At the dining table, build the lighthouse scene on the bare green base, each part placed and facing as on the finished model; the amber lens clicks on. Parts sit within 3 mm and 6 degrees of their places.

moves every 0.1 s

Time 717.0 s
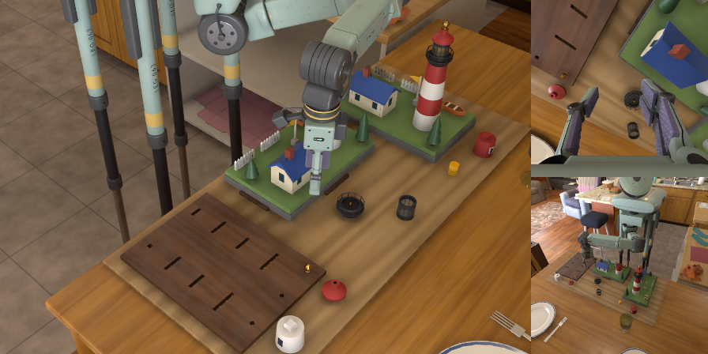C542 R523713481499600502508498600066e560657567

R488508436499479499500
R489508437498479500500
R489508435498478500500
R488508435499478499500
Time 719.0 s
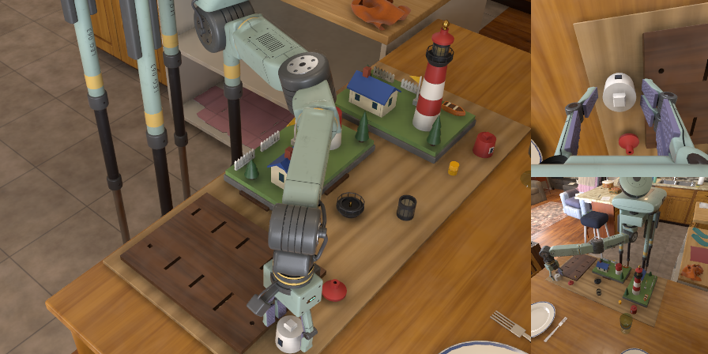C542 R511737415500600501434499575066e519675504

hold
R500500500
R500500501500500500476
R500500500
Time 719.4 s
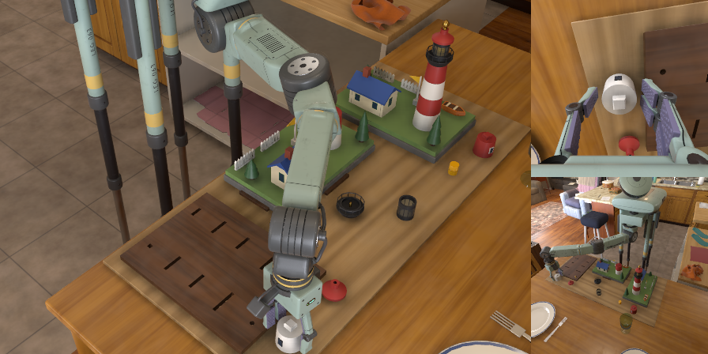C542 R511739415500600500434500575066e520676505

hold
hold
hold
hold
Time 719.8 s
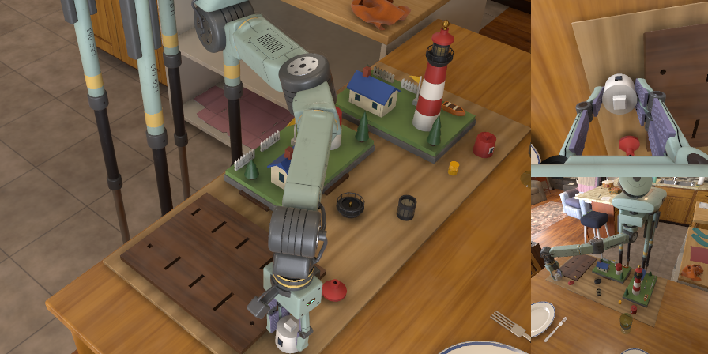C542 R511738415500600500434500575047e519676504

hold
hold
R500496500
R501491503500501500500
R503484515500504500500
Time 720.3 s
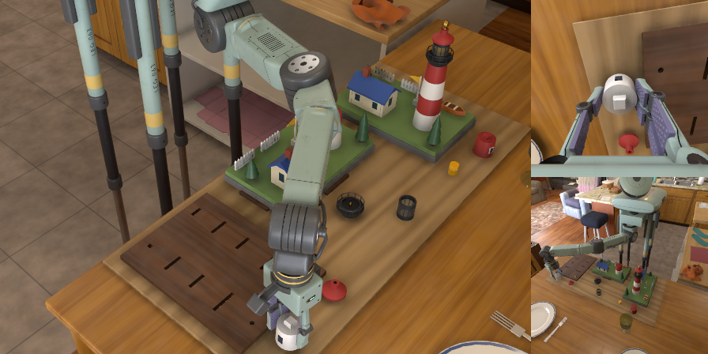C542 R511736415500600500435500576047e520675505

R506481530500509500500
R509478546500515500500
R511479557501519501500
R512480562501520501500
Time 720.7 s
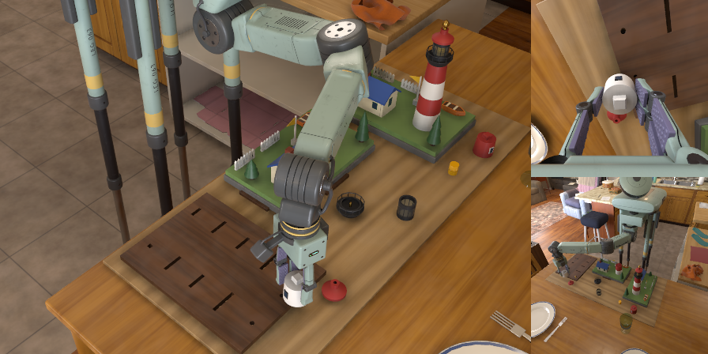C542 R515728435500600499453501588047e537666519

R512481563501521501500
R512481563501522501500
R512482563501522500500
R512482563502521500500
